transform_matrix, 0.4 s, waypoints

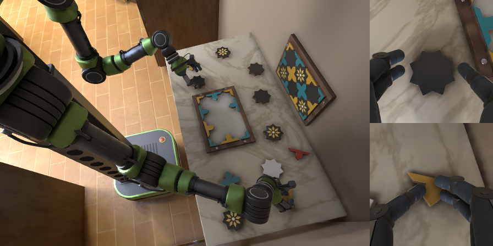R 659 -460 859, 62 -26 -74, -13 -96 23, 14, tips 0 -16 145, 12 13 145, -12 17 147. L 464 134 888, 61 -8 -79, -27 -96 -11, 71, tips 0 45 146, 12 -43 146, -12 -44 146. Camera 382 -495 1670, -2 46 -89, 98 -18 -12
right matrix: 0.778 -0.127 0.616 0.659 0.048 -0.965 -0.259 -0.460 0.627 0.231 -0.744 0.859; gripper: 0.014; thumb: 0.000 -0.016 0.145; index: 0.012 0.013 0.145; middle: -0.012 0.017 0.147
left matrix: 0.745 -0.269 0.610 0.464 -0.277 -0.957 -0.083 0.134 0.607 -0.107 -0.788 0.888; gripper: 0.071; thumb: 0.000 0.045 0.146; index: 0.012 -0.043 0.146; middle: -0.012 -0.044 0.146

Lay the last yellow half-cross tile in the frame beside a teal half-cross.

right matrix: 0.778 -0.142 0.612 0.659 0.033 -0.963 -0.266 -0.460 0.627 0.228 -0.745 0.867; gripper: 0.000; thumb: 0.000 -0.004 0.140; index: 0.012 0.004 0.142; middle: -0.012 0.001 0.140
left matrix: 0.745 -0.269 0.610 0.464 -0.277 -0.957 -0.083 0.135 0.607 -0.107 -0.788 0.889; gripper: 0.072; index: 0.012 -0.044 0.146
